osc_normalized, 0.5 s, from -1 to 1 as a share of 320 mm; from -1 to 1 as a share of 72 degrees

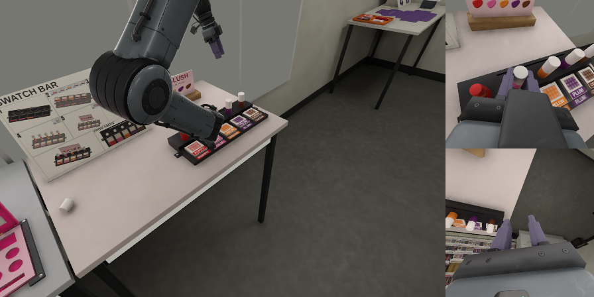R 480 -115 203, -29 -18 -94, 51 -86 0, 36. L 273 188 82, 74 -42 -53, -49 -87 0, 27. Base. Camera -346 612 598, 56 -49 -67, -68 -73 -4

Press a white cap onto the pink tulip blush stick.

[0.000, 0.000, 0.000, 0.000, 0.000, 0.000, 0.23, -0.003, 0.003, 0.030, -0.005, -0.004, 0.000, 1.00, 0.000, 0.000, 0.000]
